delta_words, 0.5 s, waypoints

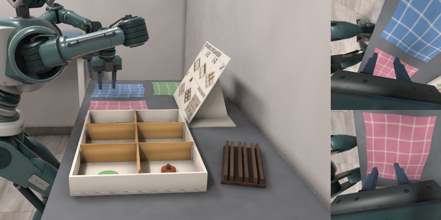R -230 406 1499, -4 99 13, 94 -1 35, 43. L -306 409 1696, 5 99 -13, 94 0 35, 43. Base. Camera 1321, 1 32 95, 100 -2 0

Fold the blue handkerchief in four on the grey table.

R right 0 tipaway 0 L right 0 B498560469
